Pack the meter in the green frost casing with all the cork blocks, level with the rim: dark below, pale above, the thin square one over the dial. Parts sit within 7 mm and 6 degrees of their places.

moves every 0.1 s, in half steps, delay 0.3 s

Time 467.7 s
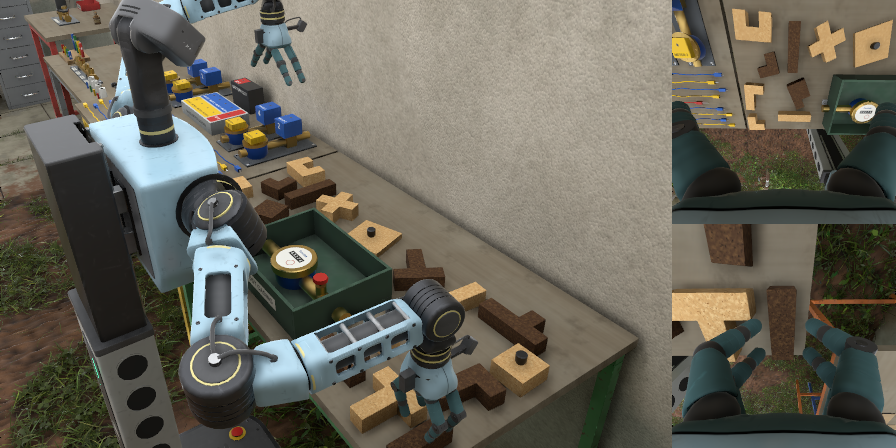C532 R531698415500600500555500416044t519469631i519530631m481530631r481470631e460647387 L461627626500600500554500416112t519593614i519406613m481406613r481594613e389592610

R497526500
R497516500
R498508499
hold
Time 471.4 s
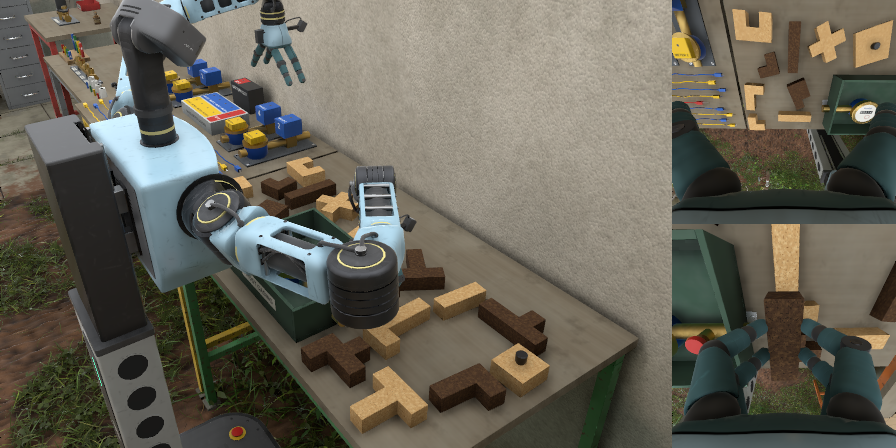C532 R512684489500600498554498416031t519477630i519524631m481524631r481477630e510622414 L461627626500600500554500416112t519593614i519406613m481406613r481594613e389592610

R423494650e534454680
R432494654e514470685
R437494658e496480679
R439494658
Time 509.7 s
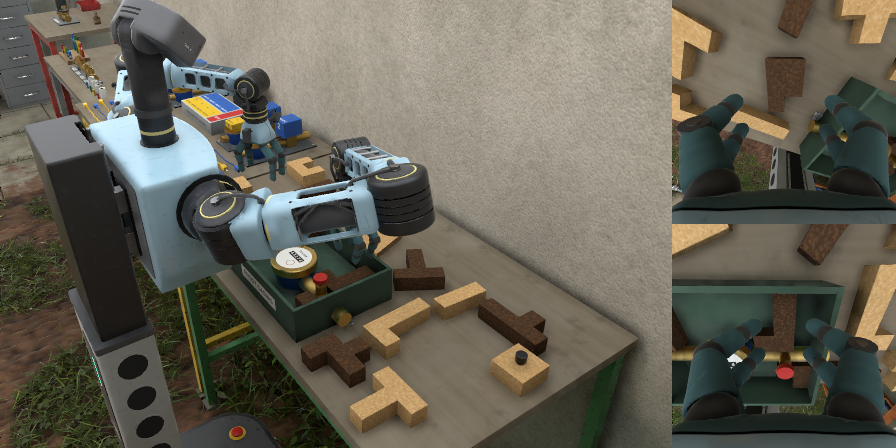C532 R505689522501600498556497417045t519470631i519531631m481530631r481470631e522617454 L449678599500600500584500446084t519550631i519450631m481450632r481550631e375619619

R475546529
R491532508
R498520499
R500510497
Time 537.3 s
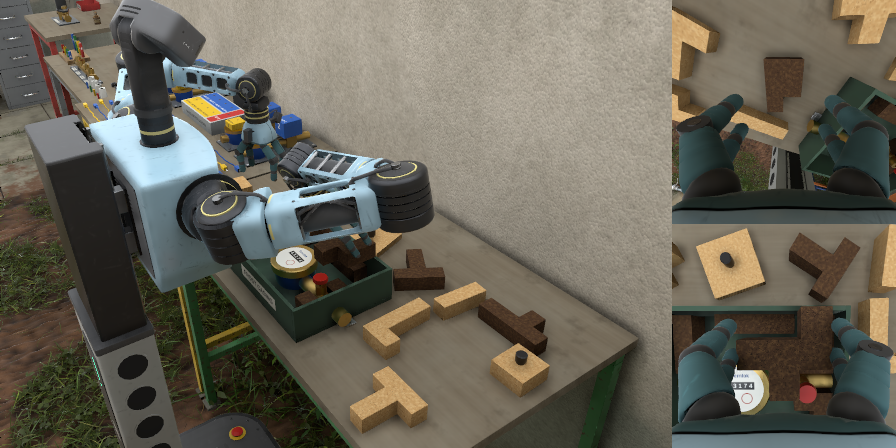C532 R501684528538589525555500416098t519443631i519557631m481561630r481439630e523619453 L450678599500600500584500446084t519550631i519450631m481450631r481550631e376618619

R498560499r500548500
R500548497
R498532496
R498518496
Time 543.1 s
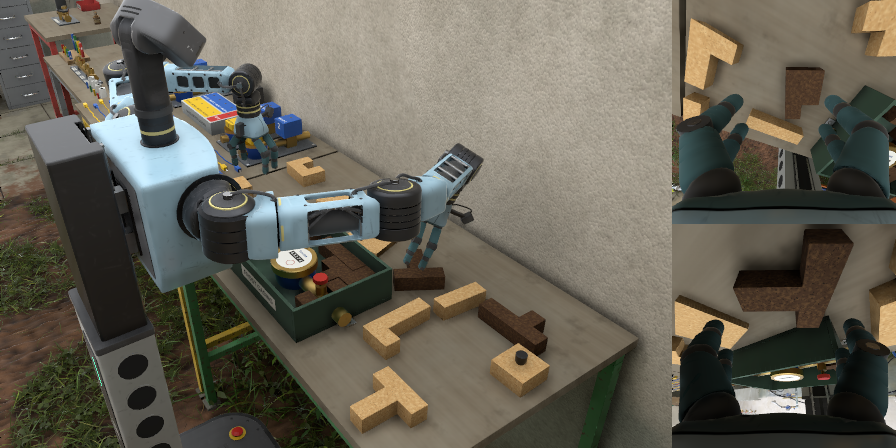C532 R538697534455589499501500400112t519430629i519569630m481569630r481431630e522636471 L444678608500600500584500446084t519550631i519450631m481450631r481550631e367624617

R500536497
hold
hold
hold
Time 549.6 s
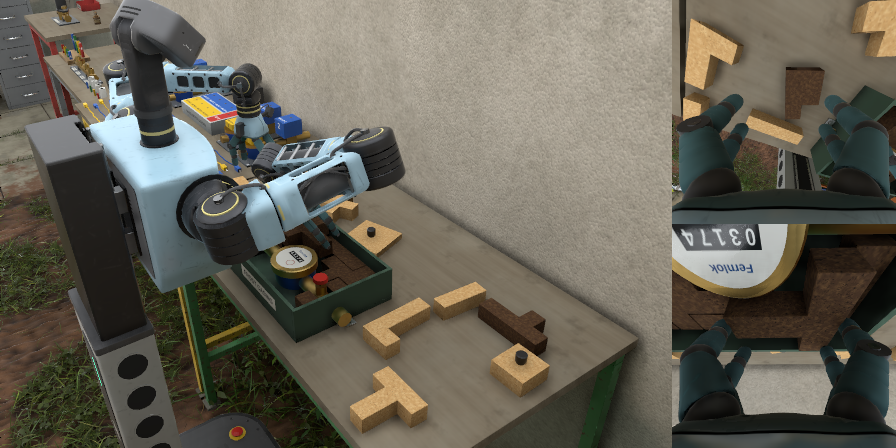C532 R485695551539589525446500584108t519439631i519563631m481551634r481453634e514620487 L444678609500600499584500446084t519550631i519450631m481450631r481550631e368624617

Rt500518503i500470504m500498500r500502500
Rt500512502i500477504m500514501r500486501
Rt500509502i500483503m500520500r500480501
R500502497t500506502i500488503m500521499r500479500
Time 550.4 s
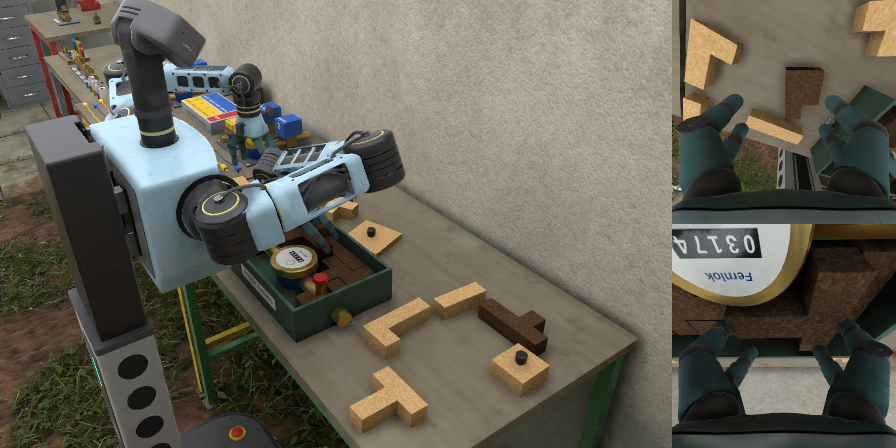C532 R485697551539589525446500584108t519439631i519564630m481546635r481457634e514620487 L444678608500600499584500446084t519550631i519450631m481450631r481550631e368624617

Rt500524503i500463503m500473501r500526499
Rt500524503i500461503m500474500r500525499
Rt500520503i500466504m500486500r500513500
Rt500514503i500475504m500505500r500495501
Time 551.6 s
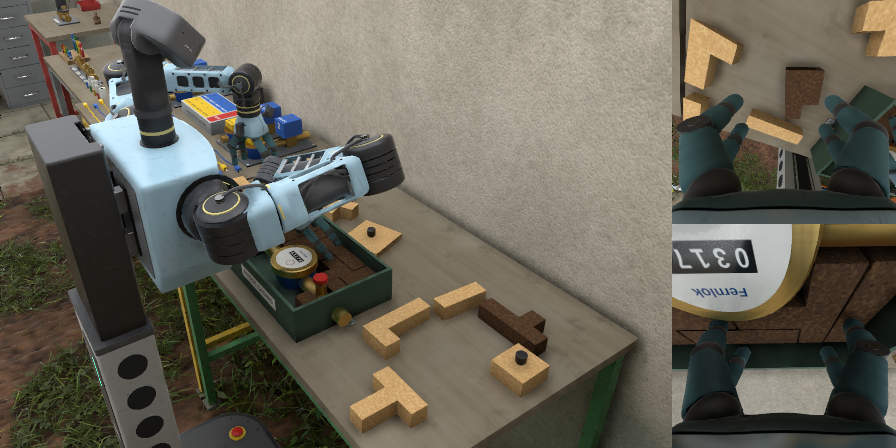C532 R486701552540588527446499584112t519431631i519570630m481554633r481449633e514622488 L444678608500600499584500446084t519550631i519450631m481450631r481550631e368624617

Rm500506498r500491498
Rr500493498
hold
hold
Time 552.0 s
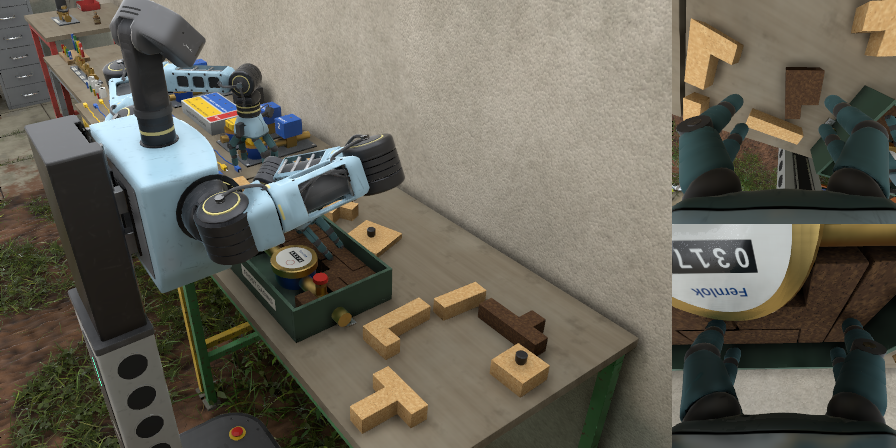C532 R486701552540588527446499584112t519432630i519568630m481565631r481438632e514622488 L444678608500600499584500446084t519550631i519450631m481450631r481550631e368624617

hold
R500470497i500500499m500501499r500499499
R500442497
R500420497m500501500
R498420496
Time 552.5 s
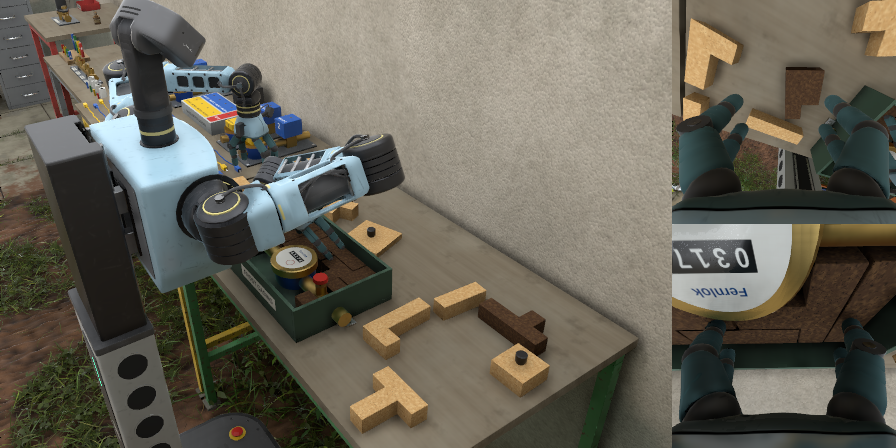C532 R486701552540588527446499584112t519432630i519568631m481567630r481433630e514622488 L444678608500600499584500446084t519550631i519450631m481450631r481550631e368624617

R498442496
hold
hold
hold
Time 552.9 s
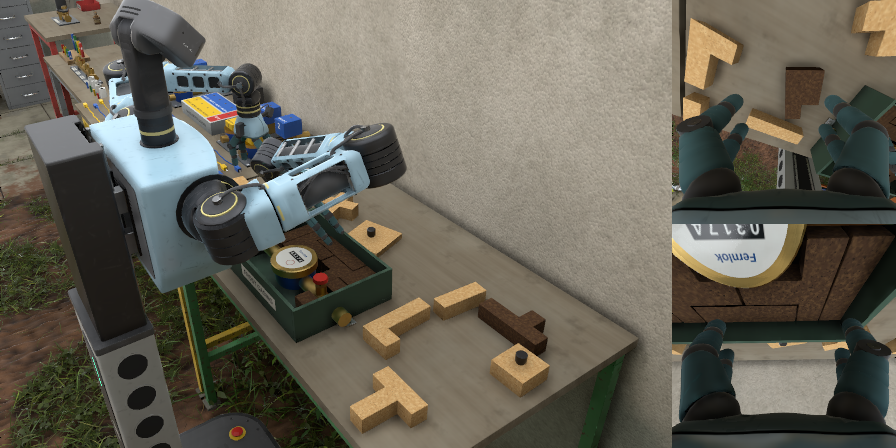C532 R485688551540588527445499584112t519432630i519568630m481569630r481432630e515617485 L444678608500600499584500446084t519550631i519450631m481450631r481550631e368624617

hold
hold
R529498479504512508500t500512501i500490501m500487501r500510501
R563498458506526515500m500486501
R601498434510542523500t500512500i500487501r500514501
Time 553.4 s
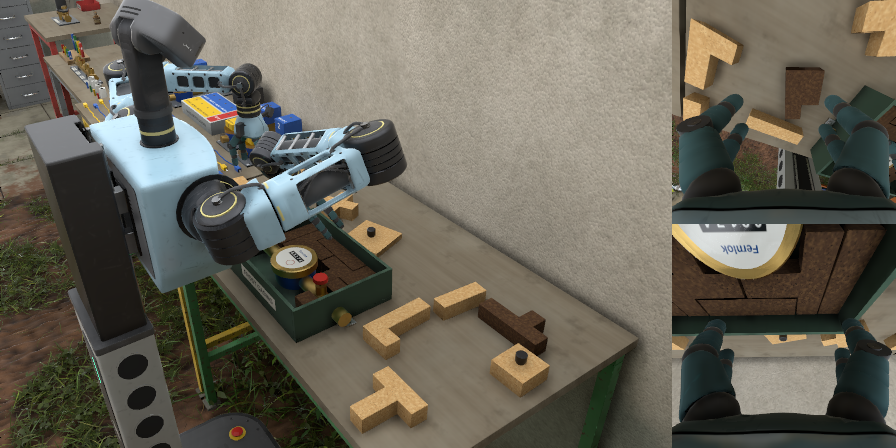C532 R485686551540588527446499584112t519432630i519568630m481569630r481432630e514615484 L444678609500600499584500446084t519550631i519450631m481450631r481550631e368624617

R625498417511552529500t500512500i500487501m500488500r500513501
R635498410510560530500t500512500i500487500m500488500r500513500
R637498406508562532500t500513500i500488500m500488500r500512500
R637500406507564530500t500512500i500489500m500489500r500511500
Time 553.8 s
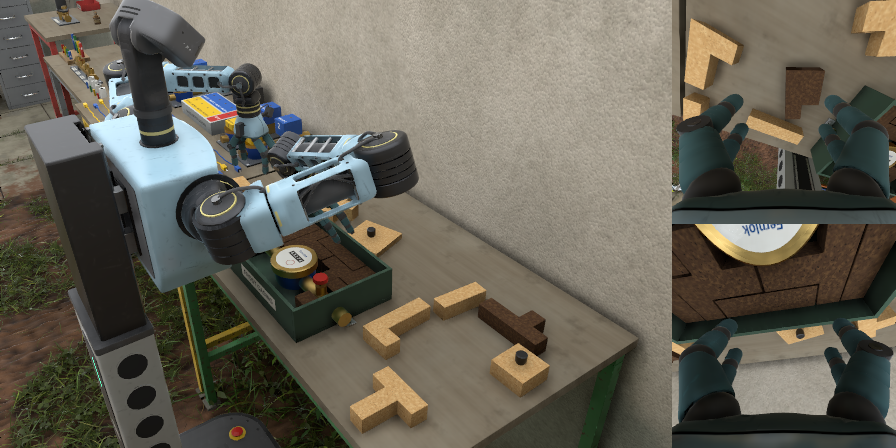C532 R496686545536590524459492591096t519445631i519557631m481556631r481443631e519616475 L444678609500600499584500446084t519550631i519450631m481450631r481550631e368624617

R637502406505564529500t500512500i500488500m500488500r500512500
R640510406502564527500t500510500i500488500m500488500r500512500
R639518408501564526500t500505500i500490500m500495500r500510500
R639526408500564523500t500503500i500495500m500495500r500505500
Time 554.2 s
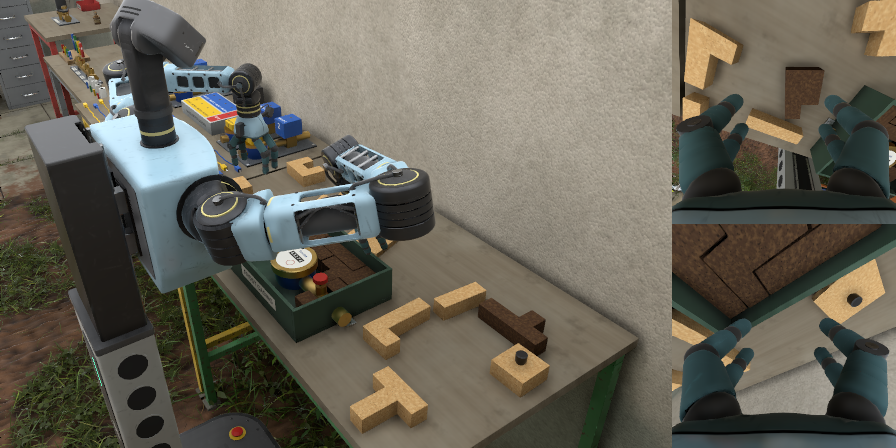C532 R519686530526595518496482598067t519460631i519543631m481543631r481457631e523620449 L444678608500600499584500446084t519550631i519450631m481450631r481550631e367624617

R638528409499566522500t500502500i500497500m500497500r500503500e491516463
R638528409497566520500t500509499i500489498m500487498r500511498e497512485
R638530409496566522500t500503499i500495499m500496499r500505499e502508504
R635530410494564521500t500499500i500500501m500500499r500499500e509512522
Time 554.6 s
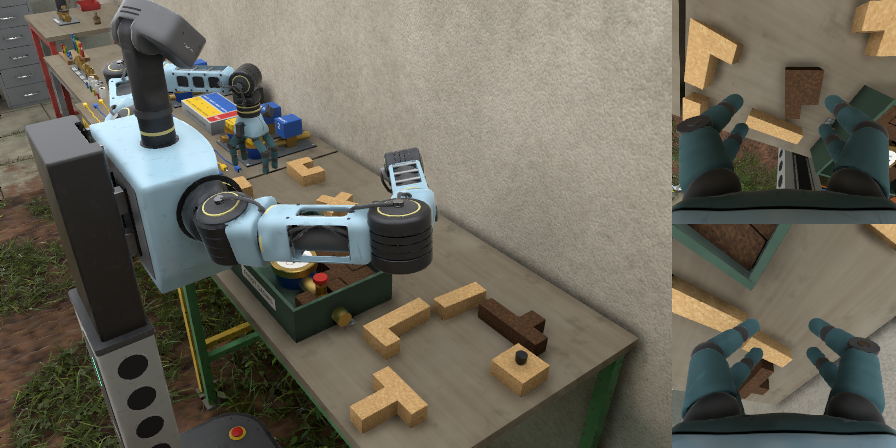C532 R542689515516598511534484593050t519467631i519533631m481534631r481467631e521624434 L444678608500600499584500446084t519550631i519450631m481450631r481550631e368624617

R631528414492562517500i500504501m500504501r500496501e514518538
R609522427493552512500e512516540
R580518448494540508500
R548510467495524504500r500499500
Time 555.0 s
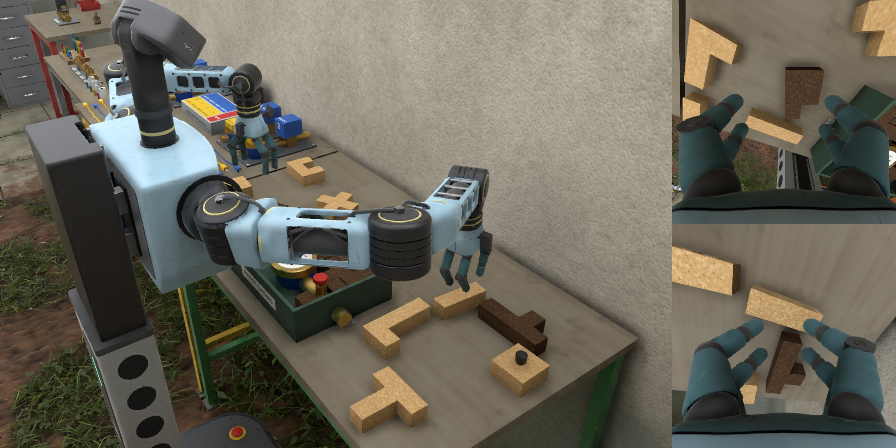C532 R565694499505600505567493573042t519470631i519529631m481529630r481471631e520626433 L444678608500600500584500446084t519550631i519450631m481450631r481550631e368624617

R526504482496514502500
hold
R504500498
hold
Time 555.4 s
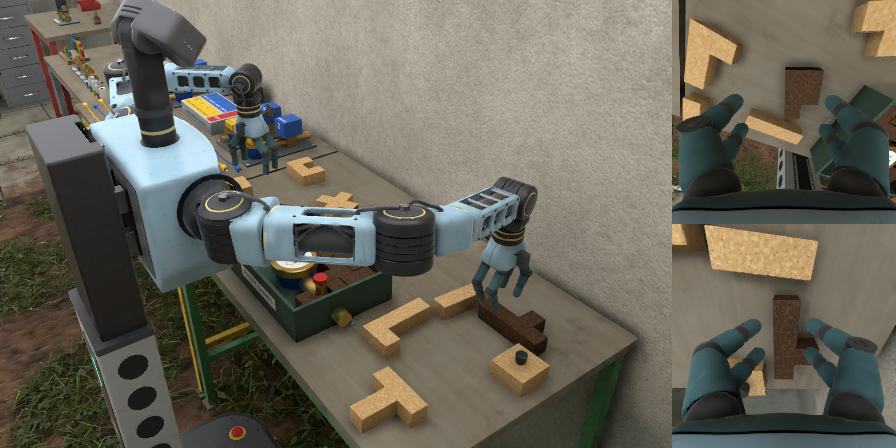C532 R578698490500600501582499557046t519469631i519531631m481531631r481469631e522629438 L444678608500600500584500446084t519550631i519450631m481450631r481550631e368624617

hold
hold
R497498500
hold
hold
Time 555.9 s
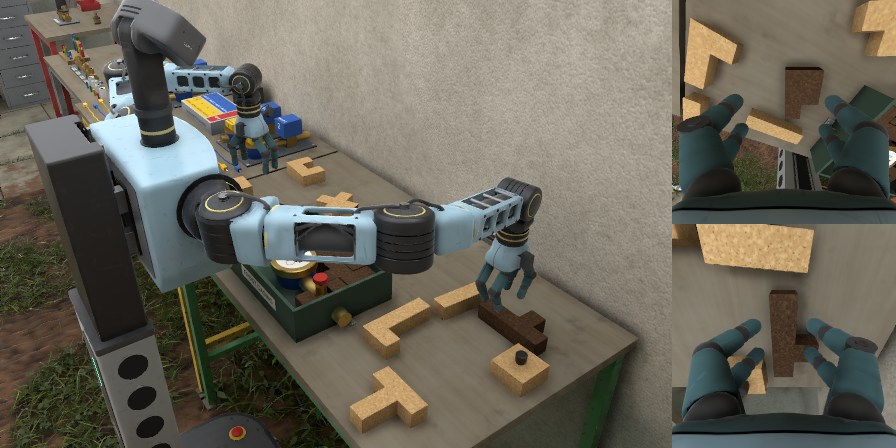C532 R580698490500600500583500555046t519469631i519531631m481531631r481469631e522629440 L444678608500600500584500446084t519550631i519450631m481450631r481550631e368624617

R497498500
hold
R497498500
R497498500
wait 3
R497524498500502500500
R497548498
R497560498498502499500
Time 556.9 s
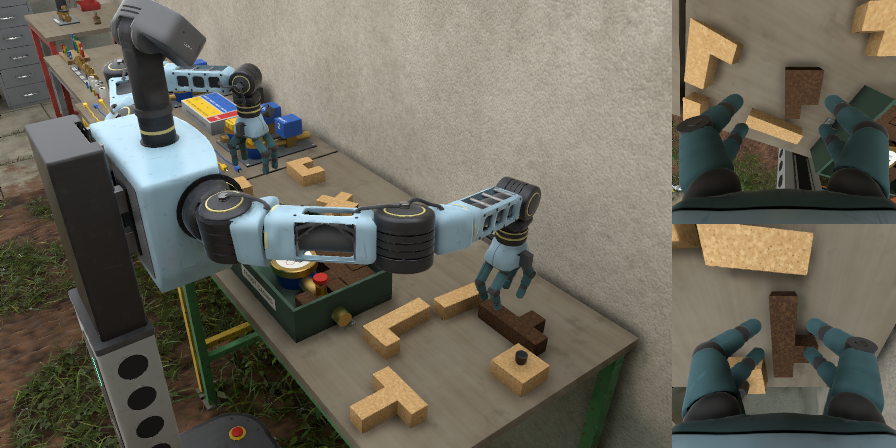C532 R579698490500600500583500555046t519469631i519531631m481531631r481469631e522629440 L444678608500600500584500446084t519550631i519450631m481450631r481550631e368624617

R498554499
R500536497
hold
hold
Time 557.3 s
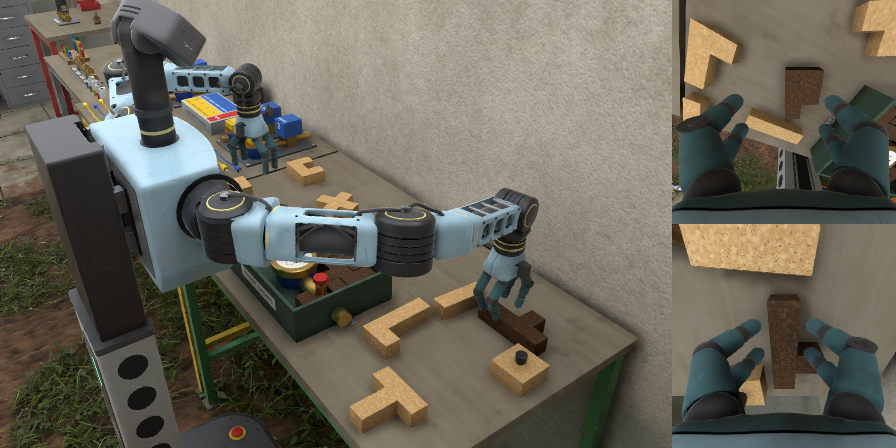C532 R579705490500600500584500555046t519469631i519531631m481531631r481469631e523631441 L444678608500600500584500446084t519550631i519450631m481450631r481550631e368624617

hold
hold
Rt500505500i500495500m500495500r500505500
hold
Rt500505500i500495500m500495500r500505500
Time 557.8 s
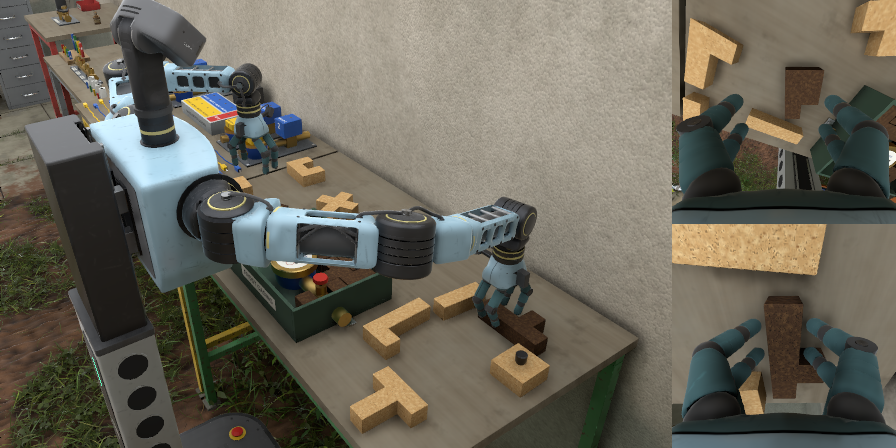C532 R579708490500600500584500555046t519469631i519531631m481531631r481469631e523633442 L444678608500600500584500446084t519550631i519450631m481450631r481550631e368624617

Rt500505500i500494500m500494500r500505500
Rt500501500i500498500m500498500r500502500
Rt500509498i500486496m500486496r500514496
Rt500518494i500472489m500472489r500528489
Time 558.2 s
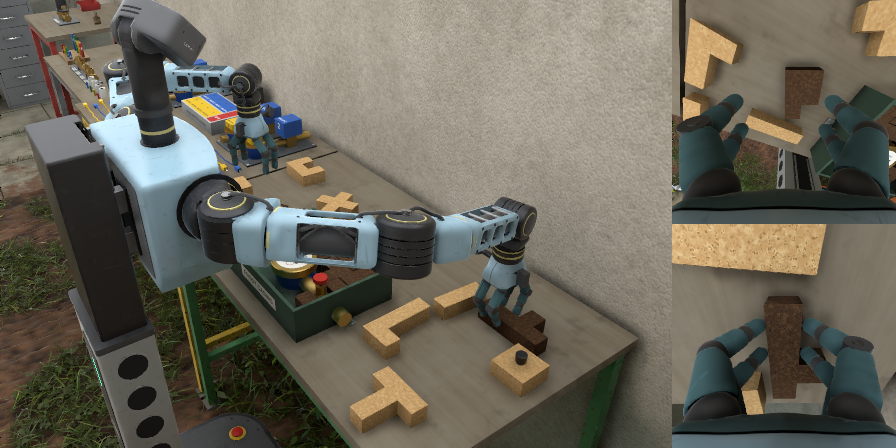C532 R579708490500600500584500555036t519474631i519526631m481526631r481474631e523633442 L444678608500600500584500446084t519550631i519450631m481450631r481550631e368624617

Rt500524490i500465483m500465483r500535483
Rt500520492i500469486m500469486r500531486
Rt500518493i500471487m500471487r500528488
Rt500516494i500472488m500473488r500526489
Rt500516495i500473489m500473489r500525490
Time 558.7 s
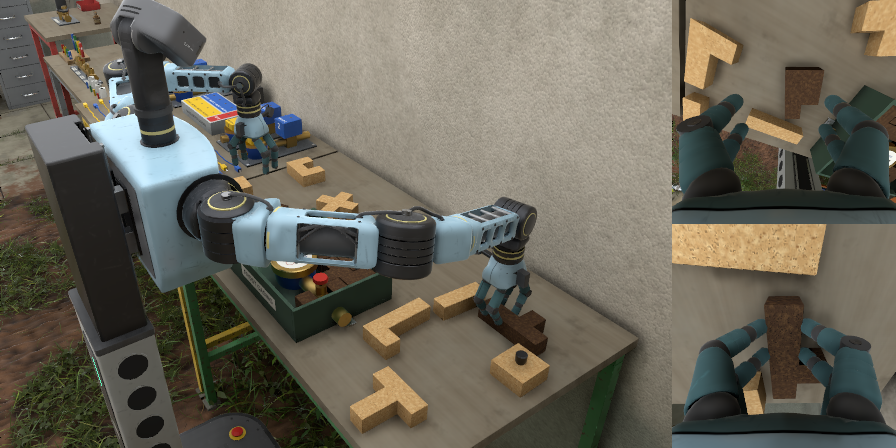C532 R579708490500600500584500555031t519477630i519524631m481523631r481477630e523633442 L444678608500600500584500446084t519550631i519450631m481450631r481550631e368624617

Rm500474489
hold
R496492499
R496464499
R489432501
R454416510499500504500
R411416520498500506500
R375430528497500508500
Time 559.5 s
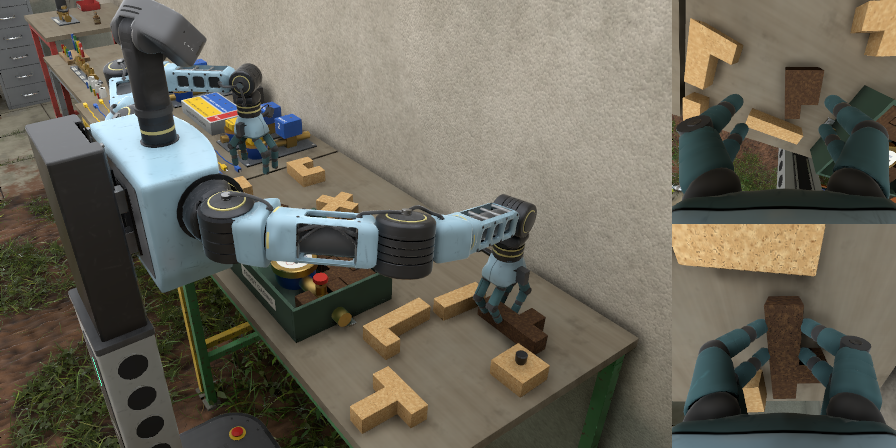C532 R579704490501600500584500555031t519477630i519524631m481524631r481477630e523632440 L444678608500600500584500446084t519550631i519450631m481450631r481550631e368624617

R357442532494500508500
R349452533493500510500e488474470
R345456535494500511500
R345458535494500511500
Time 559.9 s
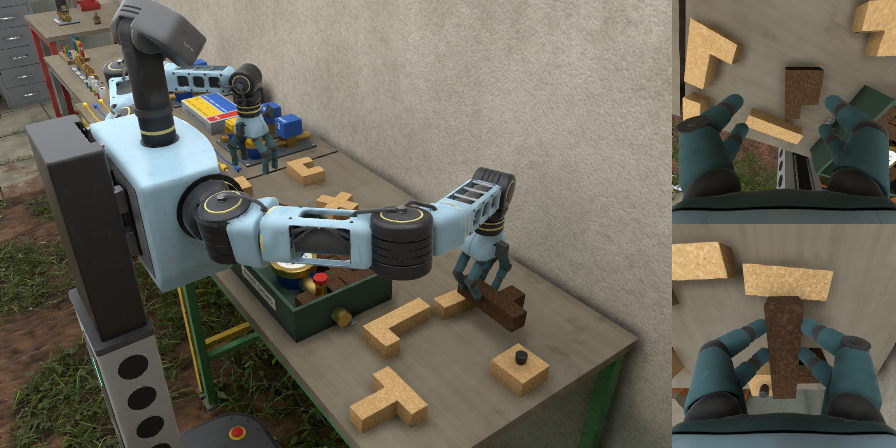C532 R565693494498600499584502555031t519477630i519524631m481523631r481477630e521627434 L444678608500600500584500446084t519550631i519450631m481450631r481550631e368624617

R343460533494500511500
R342468535494500511500
R341476537493500512500
R341484537495500514500e511486539
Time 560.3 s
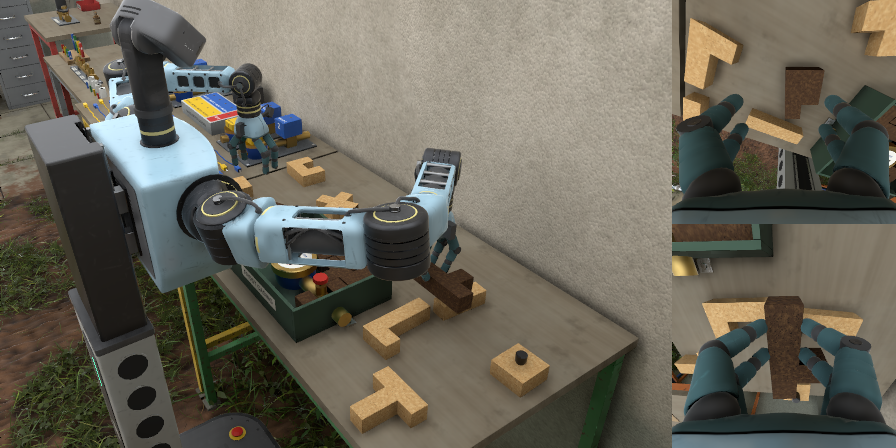C532 R540685499494600495584507554031t519477630i519524631m481523631r481477630e519624430 L444678608500600500584500446084t519550631i519450631m481450631r481550631e368624617

R341486537496500512500e511478551
R339488535496500512500
R339488535494500511500
R338488534494500511500
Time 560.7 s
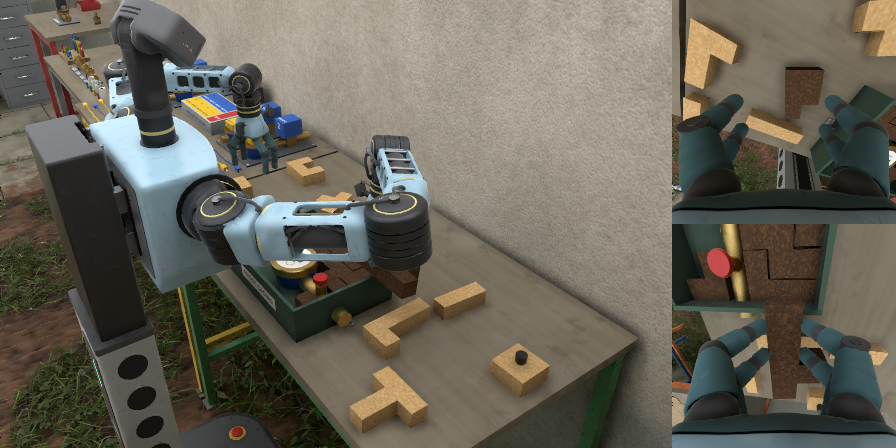C532 R514681505489599492583514554031t519477630i519524631m481523631r481477630e520621433 L444678608500600500584500446084t519550631i519450631m481450631r481550631e368624617

R339488535494502511500
R342490535496502512500
R349492533496500512500e494484614
R379504526497500510500e491490594
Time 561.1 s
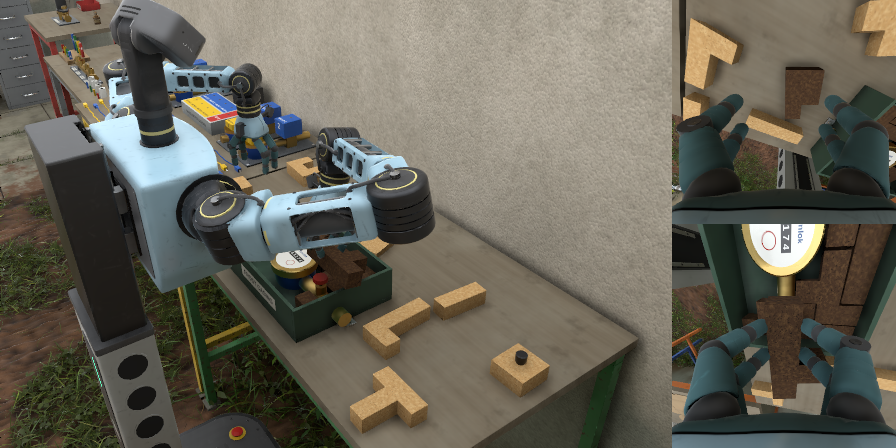C532 R488679512484598489582519554031t519477630i519524631m481523631r481477630e522617444 L444678608500600500584500446084t519550631i519450631m481450631r481550631e368624617

R415514515
R454518507
R479516501
R493510500500500503500
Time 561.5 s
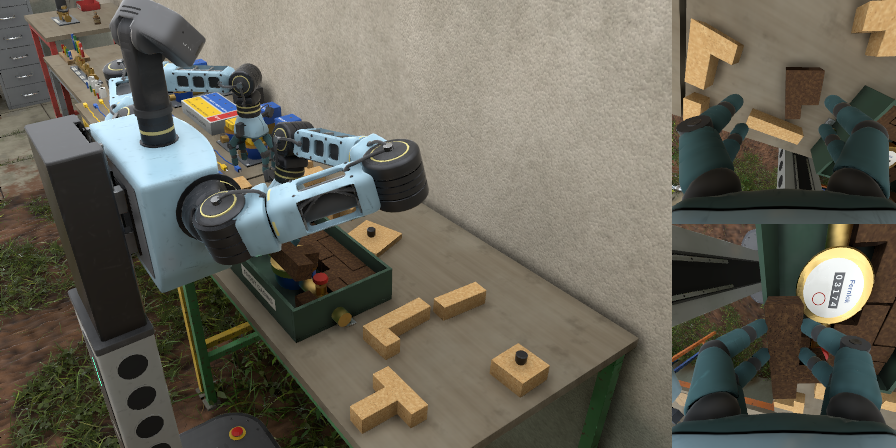C532 R465679517480597486581524553031t519477630i519524631m481523631r481477630e521614462 L443678609500600500584500446084t519550631i519450631m481450631r481550631e368624617

hold
hold
R500500497
hold
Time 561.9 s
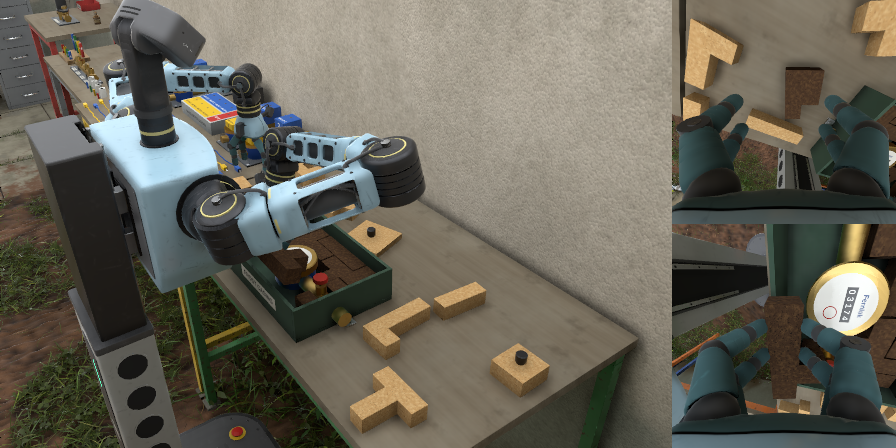C532 R461681518478597486581526553031t519477630i519524631m481524631r481477630e521615467 L444678608500600500584500446084t519550631i519450631m481450631r481550631e368624617

hold
hold
hold
R501500496
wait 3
R500500497
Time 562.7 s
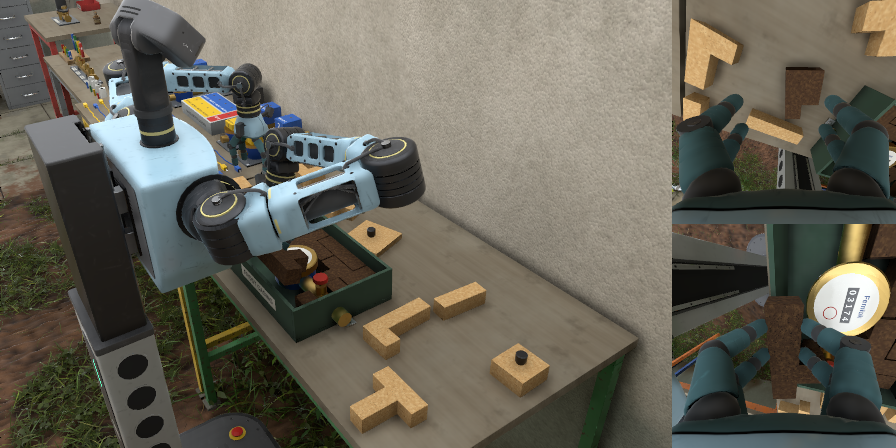C532 R461681518478597486581526553031t519477630i519524631m481524631r481477630e521616467 L444678609500600499584500446084t519550631i519450631m481450631r481550631e368624617

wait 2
R498504499
R496510499500498497500
R496524499
R497540498
R498552499
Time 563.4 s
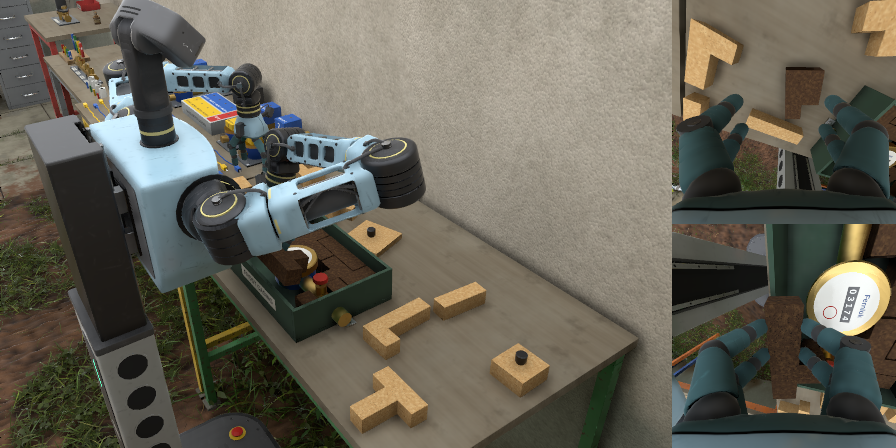C532 R461682518478597486581526553031t519477630i519524631m481524631r481477630e521616467 L444678608500600499584500446084t519550631i519450631m481450631r481550631e368624617

R500556497
R501550496
R499540494
R499524494
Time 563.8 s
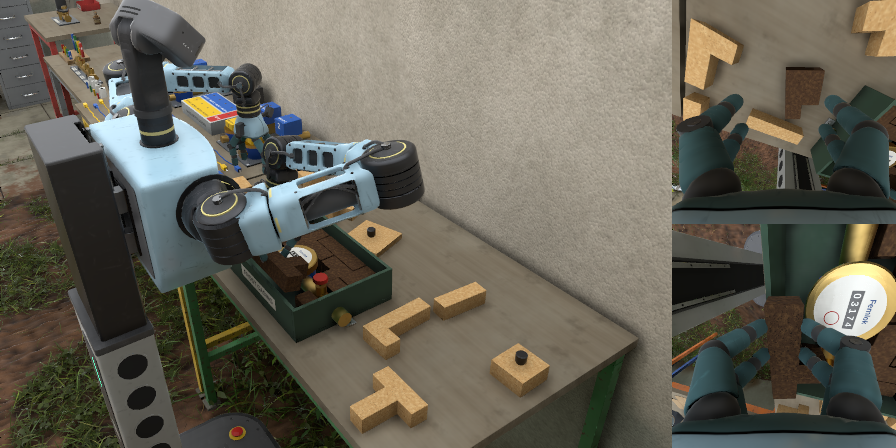C532 R461689518479597485581525553031t519477630i519524631m481524631r481477630e521619469 L444678609500600499584500446084t519550631i519450631m481450631r481550631e368624617

hold
hold
R500500497
hold
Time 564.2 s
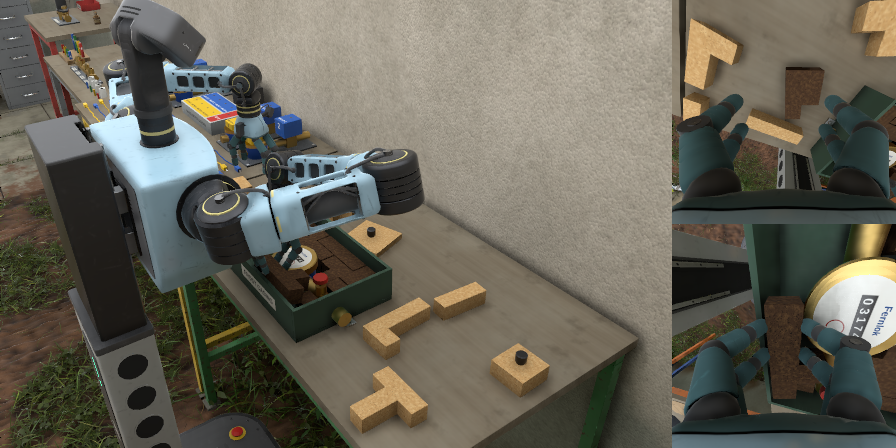C532 R461695517479597485581526553031t519477630i519524631m481524631r481477630e521622470 L444678608500600500584500446084t519550631i519450631m481450631r481550631e368624617

hold
Rt500508498i500486496m500486496r500513496
Rt500501500i500501500m500501500r500501500
Rt500498500i500502500m500502500r500498500
Rt500496500i500504500m500504500r500496500
R500500497t500496500i500503500m500503500r500496500
Rt500497500
Rt500498500i500502500m500503500r500497500
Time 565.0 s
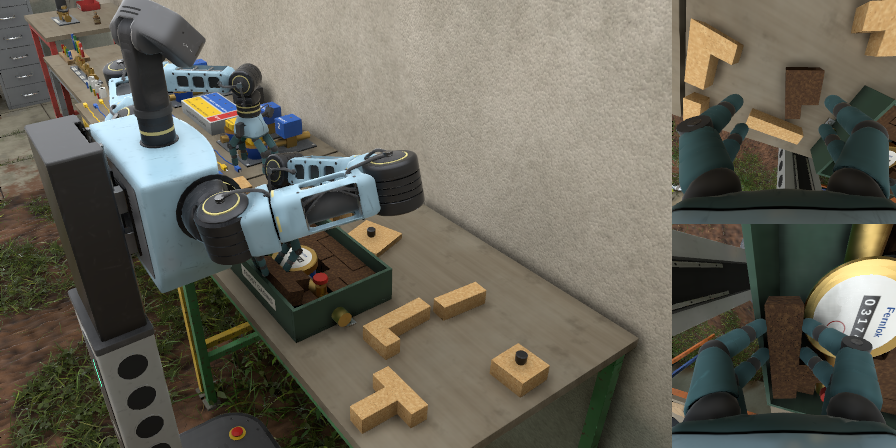C532 R461695517479597486581525553034t519476630i519526631m481526631r481475631e521622470 L444678608500600499584500446084t519550631i519450631m481450631r481550631e368624617

Rt500498500i500502500
hold
Rt500498501
hold
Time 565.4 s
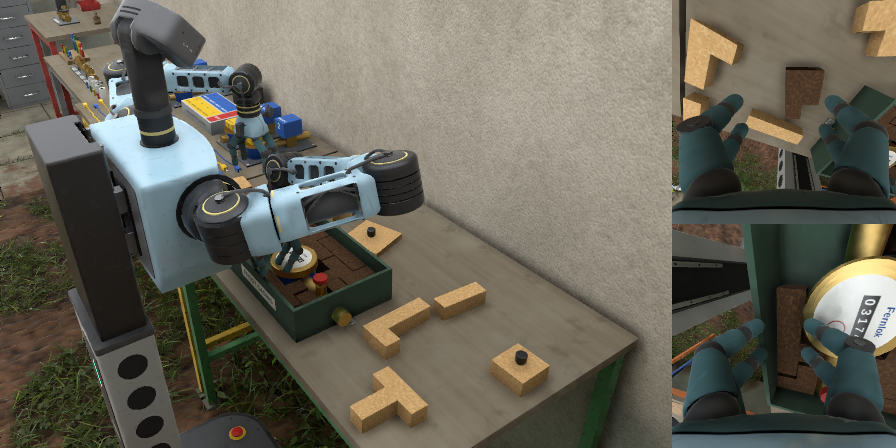C532 R461695517479597486581525553042t519471630i519529631m481529631r481471631e521622470 L444678608500600499584500446084t519550631i519450631m481450631r481550631e368624617

hold
R500480497
R500462497e496476495
R500450497
R498452499
R500466497
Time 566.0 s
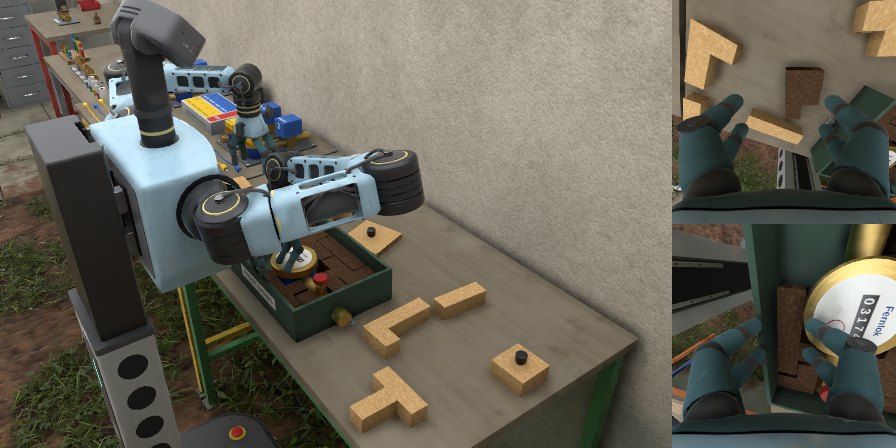C532 R461694517479597485581525553044t519469631i519530631m481530631r481470631e521622470 L444678609500600499584500446084t519550631i519450631m481450631r481550631e368624617

hold
hold
hold
hold
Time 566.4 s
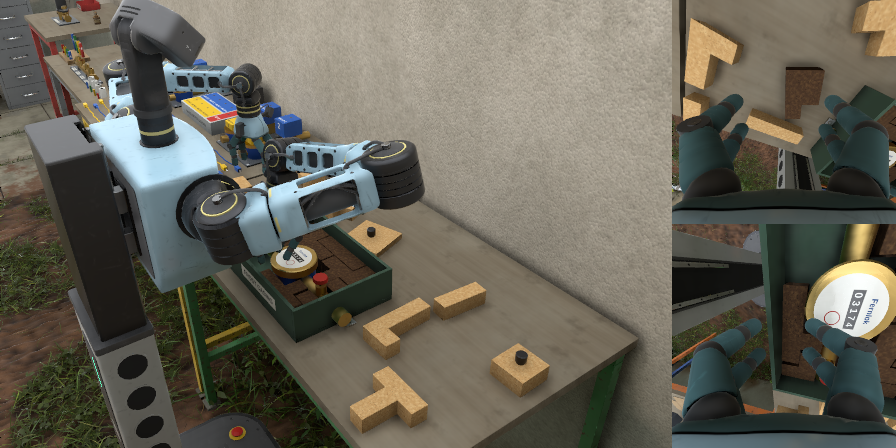C532 R461686517479597486581525553044t519469631i519530631m481530631r481470631e521617468 L444678608500600499584500446084t519550631i519450631m481450631r481550631e368624617

B496500500
B484500500
B470500499
B464500499
B471500499
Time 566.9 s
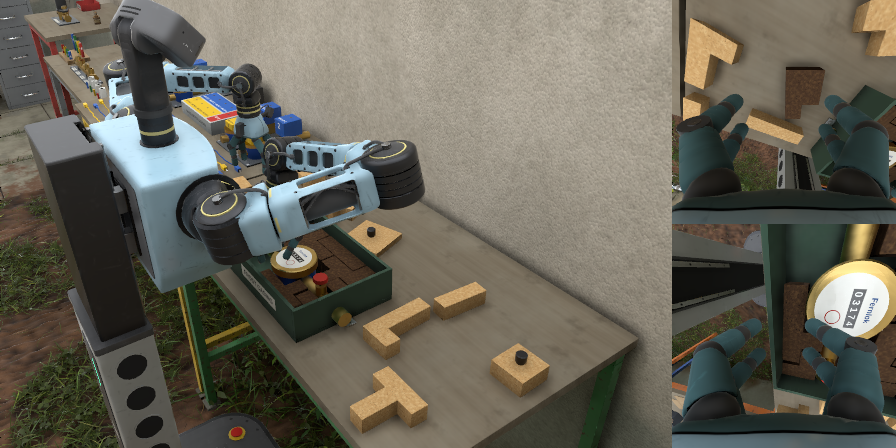C532 R461687517479597485581526553044t519469631i519530631m481530631r481470631e521617468 L443678608500600499584500446084t519550631i519450631m481450631r481550631e367624617

B486500500
hold
hold
hold
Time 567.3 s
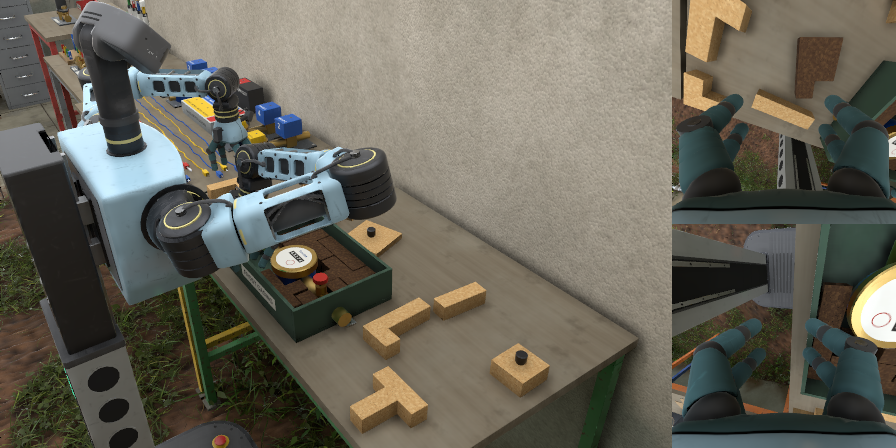C532 R448686508480597486581524553044t519469631i519530631m481530631r481470631e510617461 L430677600501600500584499446084t519550631i519450631m481450631r481550631e357624610

hold
hold
hold
hold
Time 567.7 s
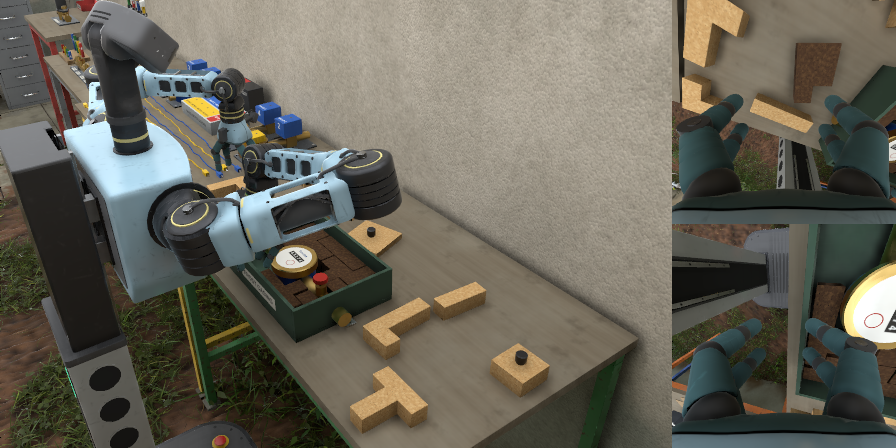C532 R451687511479597485581526553044t519469631i519530631m481530631r481470631e510617461 L434679602499600499584500446084t519550631i519450631m481450631r481550631e357624610

hold
hold
hold
R496500502500500497500t500499500i500502500m500501500r500498501 L494498501
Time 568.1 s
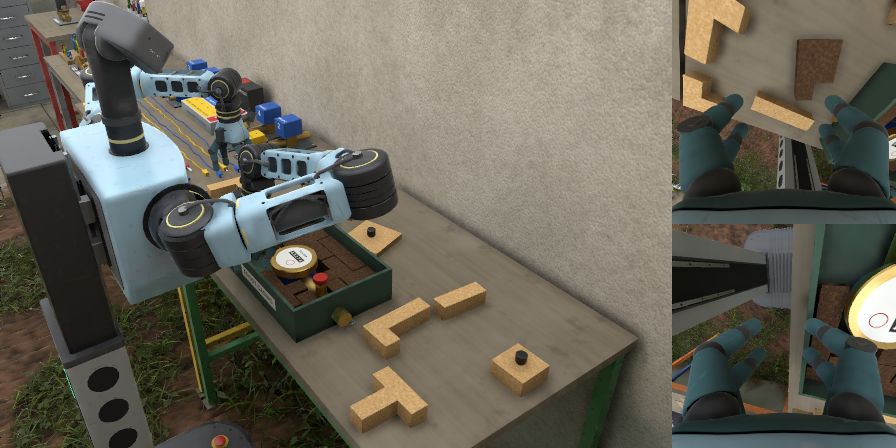C532 R450686510479597486581525553044t519469631i519530631m481530631r481470631e510617461 L433678601500600499584500446084t519550631i519450631m481450631r481550631e357624610

R485508529501500486500t500492500i500509500m500509500r500491501 L483498519
R474520561499498472500 L467500543
R458538591500498457500 L455500559
R449554602499498452500 L451500561501498498500
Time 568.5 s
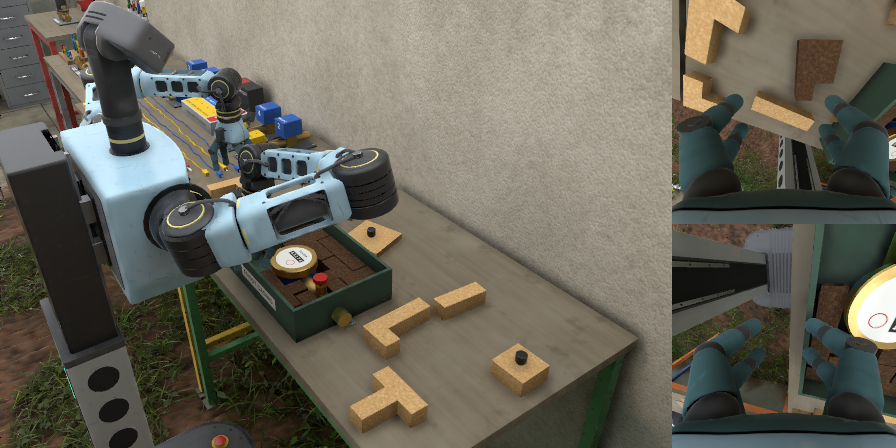C532 R450686510480597485581525553046t519469631i519531631m481530631r481470631e509617461 L432678601500600500584500446084t519550631i519450631m481450631r481550631e356624610

R458564581502498461500 L464500540
R475562546503498477500 L481498518
R491548515
R499530502
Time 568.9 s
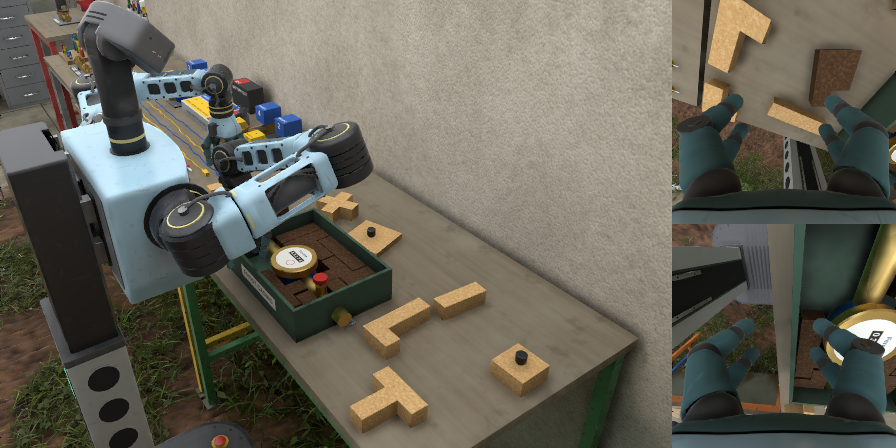C532 R443694526505599484584505554061t519461631i519538631m481539631r481462632e496615489 L425678612501600499584499446084t519550631i519450631m481450631r481550631e349631607

R498514499503500500500
hold
R498502499501500498500
hold
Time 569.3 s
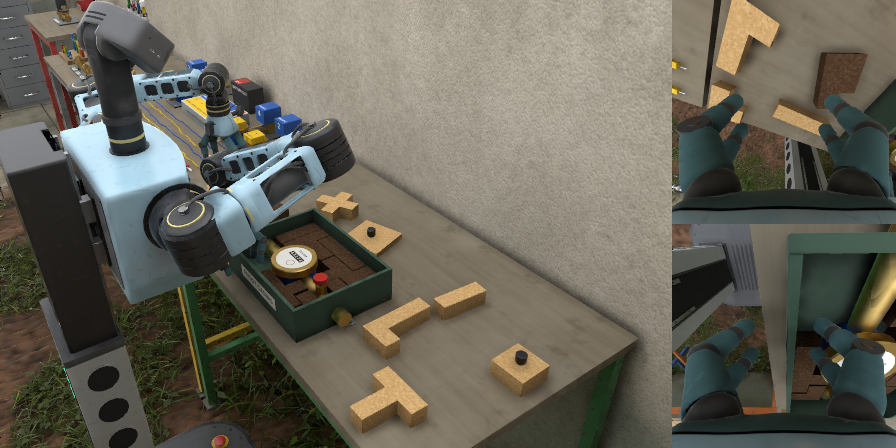C532 R442701529509598485584501555061t519461631i519539631m481539631r481462632e493617493 L424678612501600500584500446084t519550631i519450631m481450631r481550631e348631607

hold
hold
hold
R498518499
